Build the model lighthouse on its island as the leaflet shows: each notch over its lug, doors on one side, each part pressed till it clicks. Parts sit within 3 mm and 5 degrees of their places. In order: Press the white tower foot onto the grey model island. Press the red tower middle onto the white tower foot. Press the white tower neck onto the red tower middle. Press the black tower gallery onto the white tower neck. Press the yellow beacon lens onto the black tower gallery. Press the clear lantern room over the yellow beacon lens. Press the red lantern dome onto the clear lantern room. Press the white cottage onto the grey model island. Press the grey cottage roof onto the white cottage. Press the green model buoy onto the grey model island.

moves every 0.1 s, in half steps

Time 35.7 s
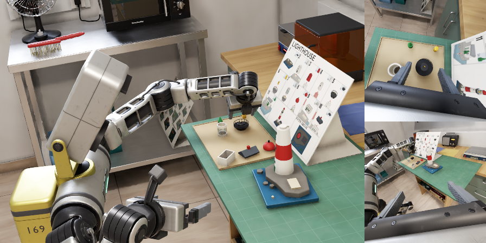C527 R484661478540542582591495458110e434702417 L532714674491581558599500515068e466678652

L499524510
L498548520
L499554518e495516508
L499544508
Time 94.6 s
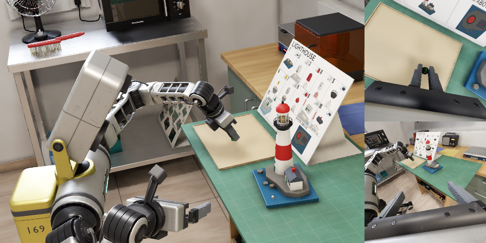C527 R484661478540542581591495458110e434702417 L524716639543588522545500411016e444683667

L519498387500518500500e563478465
L518496389498518500500
L518496389498518500500
L518498389500518500500
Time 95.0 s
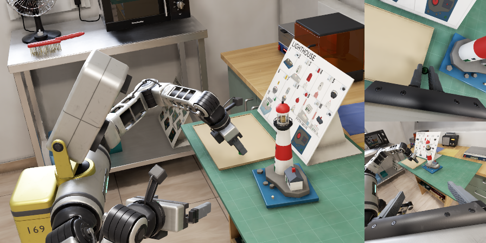C527 R484661478540542581591495458110e434702417 L528716612546588515532500405016e458679659

L521500387500518500500
L522504389500518500500
L528508392498516500500e557490434
L532514398498516500500
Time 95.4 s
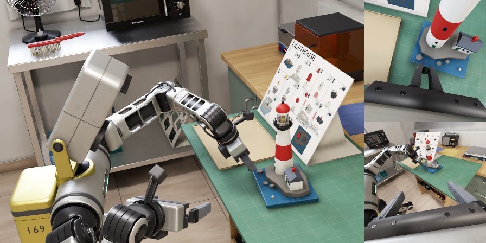C527 R484661478540542581591495458110e434702417 L533716588547588509519500402016e472677645

L530516418
L526518444
L516512469
L507504486
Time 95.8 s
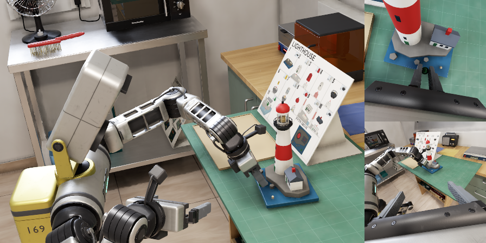C527 R484661478540542581591495458110e434702417 L538720574547588507515500401016e479678634

L502500496
hold
hold
hold
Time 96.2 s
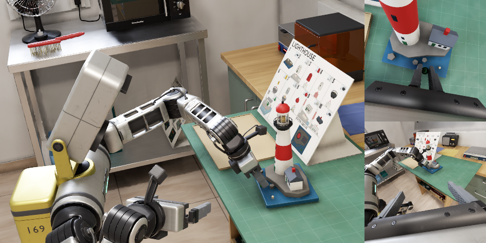C527 R484661478540542582591495458110e434702417 L539720574547588507515500401016e479678634

L512500479496500498500
L523502458492500497500
L526506454494500498500
L521508463
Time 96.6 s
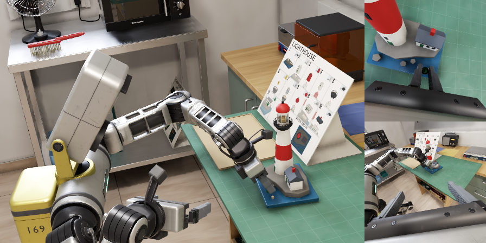C527 R484661478540542582591495458110e434702417 L543721566549587504515496401016e482678629

L512508479
L507508490
L502508496
L500508498
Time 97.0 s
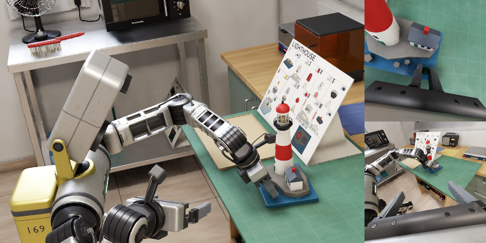C527 R484661478540542581591495458110e434702417 L544722564549587504515496401016e483679626

L500510500
L500512500
L500508500
hold
hold
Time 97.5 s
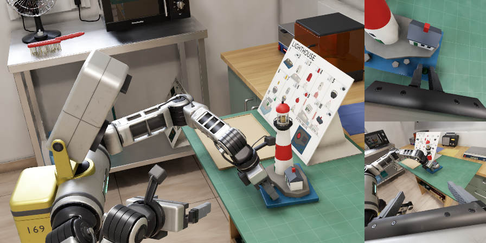C527 R484661478540542582591495458110e434702417 L544724564549587504515496401016e484680626

L500510500
L500516500
L500522500
L500528500
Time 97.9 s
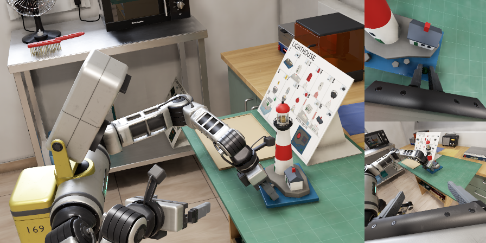C527 R484661478540542582591495458110e434702417 L544724564550586504515495401016e483681626

hold
L500526500
hold
hold
L500512500
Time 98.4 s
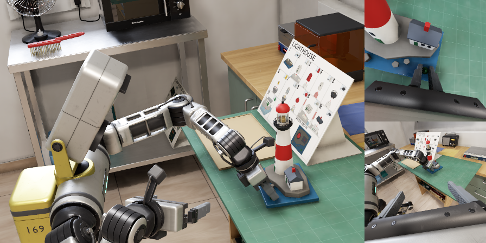C527 R484661478540542582591495458110e434703417 L544724564551586504515495401016e483681626

L500500500
L500496500
hold
hold
hold
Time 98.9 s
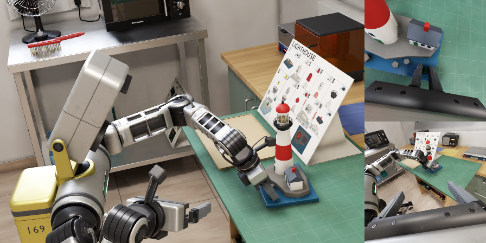C527 R484661478540542582591495458110e434702417 L544724564549587504515496401016e484681626

L500496500498500500520
hold
hold
hold
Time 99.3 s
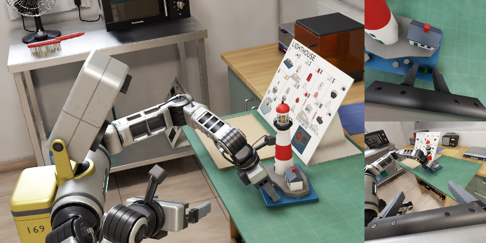C527 R484661478540542582591495458110e434702417 L544724564549587503515495401036e483680626

L498486498
L496460494
L492438479
L483428461
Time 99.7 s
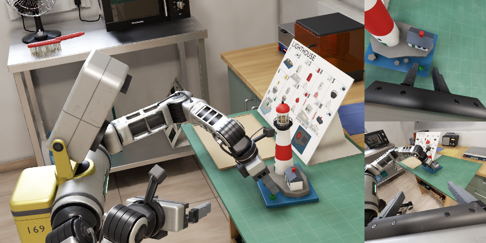C527 R484661478540542582591495458110e434702417 L543714561549587503515495401036e484677624

L476424448
L472426440
L474436444
L480450452
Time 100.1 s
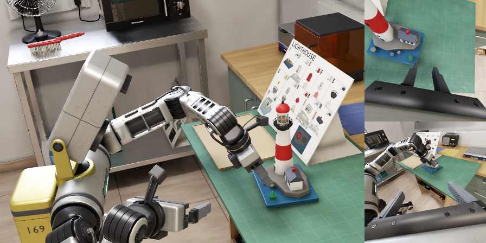C527 R484661478540542582591495458110e434702417 L537699549549587503515495401036e484668614

L486468469
L493488485
hold
L500500500
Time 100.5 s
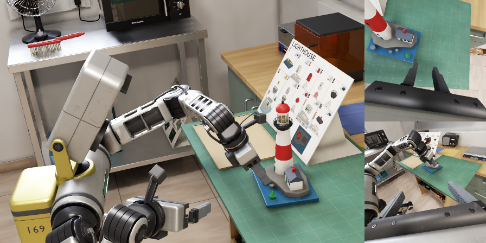C527 R484661478540542581591495458110e434702417 L536697546549587503515495401036e484666610

hold
hold
hold
hold
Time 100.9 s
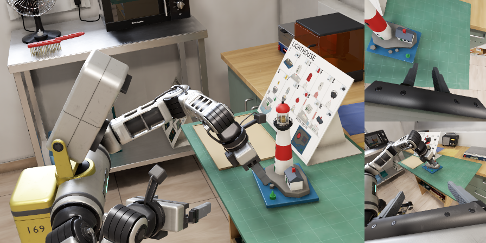C527 R484661478540542581591495458110e434702417 L536697546549587503515495401036e484666610

hold
hold
hold
hold
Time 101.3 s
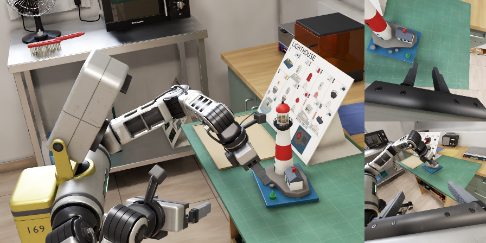C527 R484661478540542582591495458110e434702417 L536697546549587503515495401036e484666610

done
